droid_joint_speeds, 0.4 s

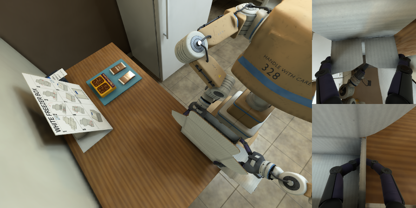R joints 100 11 -128 122 -73 -53 -65, 439 -185 849, 69 -2 -72, 0 -100 2, 3, tips 0 -14 144, 0 6 146. L joints 72 36 -88 100 -37 8 -33, 391 28 872, 3 -79 -62, 100 0 5, 126, tips 0 87 139, 0 -85 141. Torso joints 468. Base. Camera 667 -76 1574, -25 -38 -89, -73 67 -8

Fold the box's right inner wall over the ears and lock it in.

[-0.07, 0.01, -0.03, -0.06, 0.07, -0.06, -0.08, 1.00, 0.000, -0.013, 0.005, 0.000, 0.019, 0.011, 0.00, -0.01, 0.00, -0.01, 0.00, 0.01, 0.00, 0.00, 0.000, 0.000, 0.000, 0.000, 0.000, 0.000, -0.001, 0.000, 0.000, 0.000]
